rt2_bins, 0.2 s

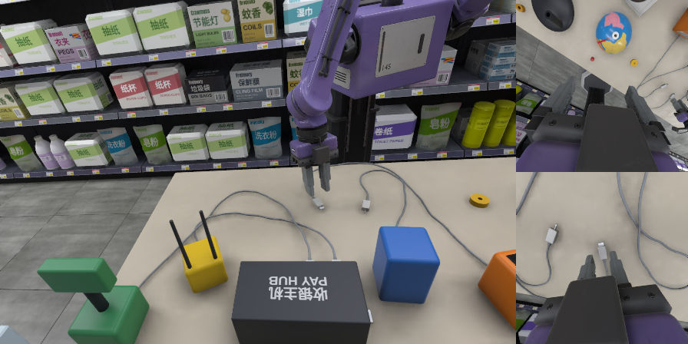R 392 -453 53, 19 -1 -98, -5 -100 0, 29. L 574 35 324, 0 0 -100, 0 -100 0, 94. Base. Camera 859 -721 478, -80 22 -57, 34 93 -12

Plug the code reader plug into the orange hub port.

0 127 128 110 128 128 128 176 128 128 128 128 128 128 0 128 128 128
